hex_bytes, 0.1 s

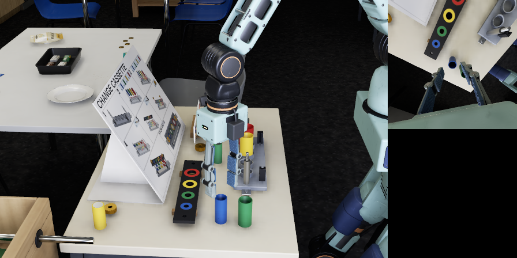R 52 640 997, 0 100 -1, 76 0 65, 53. Base. Camera 1548, -1 45 89, 100 2 0

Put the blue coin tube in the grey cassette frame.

80E80587F7FA81A801B6B800800800
